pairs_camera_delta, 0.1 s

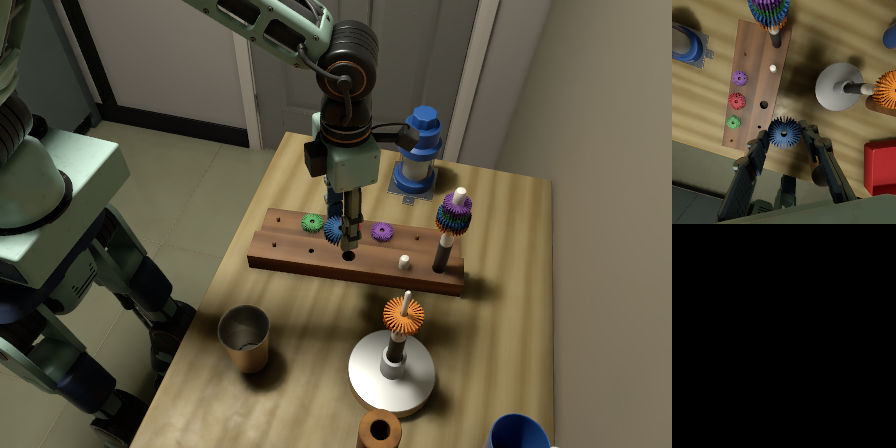R 9 -1 784, -2 63 77, 34 73 -59, 52. Base. Camera 808, 1 -64 -77

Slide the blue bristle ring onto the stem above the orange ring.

position x=+27 y=+11 z=-46 rotation rx=-0.2 ry=+0.2 rz=+0.0 grip=-6 | base forward=+0 left=+0 turn_left=+0.0
